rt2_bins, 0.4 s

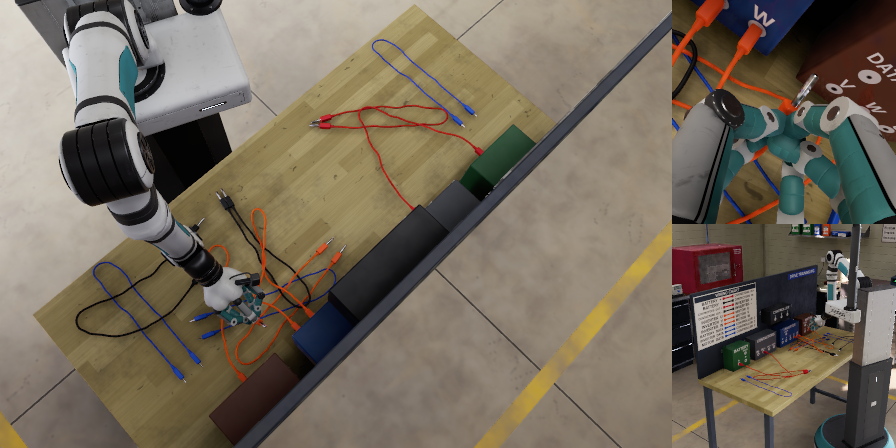R 544 54 113, 63 31 -71, 20 -95 -24, 3, tips 0 -9 141, 7 0 139, -6 1 134, 0 13 144, -11 -8 143. Base. Camera 759 124 1351, -27 15 -95, 37 93 4

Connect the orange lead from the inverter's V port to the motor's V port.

0 155 96 94 127 121 103 255 128 129 128 128 128 128 130 128 128 128 128 128 129 127 128 128 128 128
